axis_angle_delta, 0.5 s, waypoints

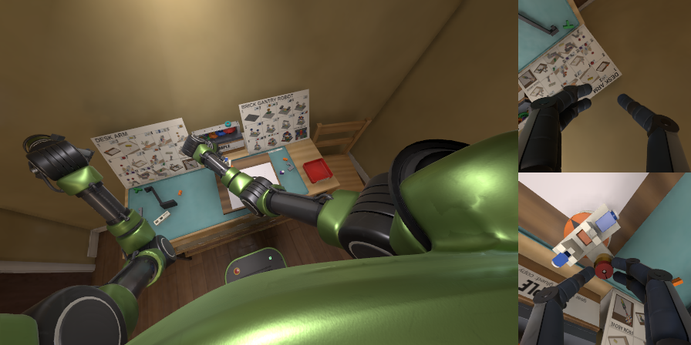R 635 32 117, -2 1 -100, -65 76 2, 23, tips 0 -22 144, 12 18 145, -12 19 146. L 634 444 422, 63 21 -75, 40 74 54, 36, tips 0 27 145, 12 -26 146, -12 -26 146. Base. Camera 98 -20 890, 47 -17 -87, -33 -94 0

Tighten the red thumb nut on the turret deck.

right position: 0.1 0.0 -0.1; rotation: 0.00 -0.03 1.00 59.7; gripper: 2.5; thumb: 0.0 -0.2 0.1; index: 0.0 0.0 0.1; middle: 0.0 -0.1 0.1
left position: 0.0 0.0 0.0; gripper: 3.6; thumb: 0.0 -0.1 0.0; index: 0.0 0.0 0.0; middle: 0.0 0.0 0.0
base: 0.0 0.0 0.0
